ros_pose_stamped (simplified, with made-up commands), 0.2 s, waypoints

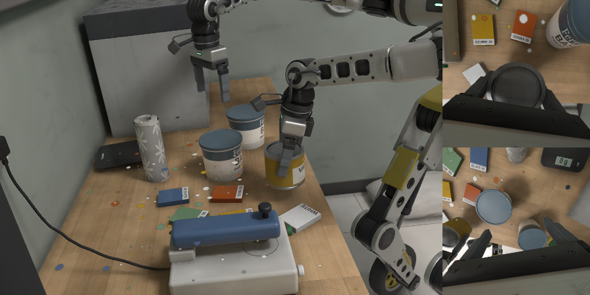R 482 -395 206, 0 0 -100, 0 -100 0, 110. L 463 -147 93, 20 -16 -97, -64 -77 0, 90. Camera 989 501 562, -44 -77 -45, -83 54 -11
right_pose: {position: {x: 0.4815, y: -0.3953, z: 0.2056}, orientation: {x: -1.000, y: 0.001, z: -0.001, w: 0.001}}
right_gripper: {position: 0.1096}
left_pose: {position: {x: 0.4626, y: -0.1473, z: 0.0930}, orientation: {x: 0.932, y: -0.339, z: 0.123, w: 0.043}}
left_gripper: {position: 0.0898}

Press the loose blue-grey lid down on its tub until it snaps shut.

right_pose: {position: {x: 0.4728, y: -0.4133, z: 0.2160}, orientation: {x: -1.000, y: 0.001, z: 0.000, w: 0.000}}
left_pose: {position: {x: 0.4607, y: -0.1640, z: 0.0712}, orientation: {x: 0.932, y: -0.338, z: 0.125, w: 0.044}}
left_gripper: {position: 0.0798}
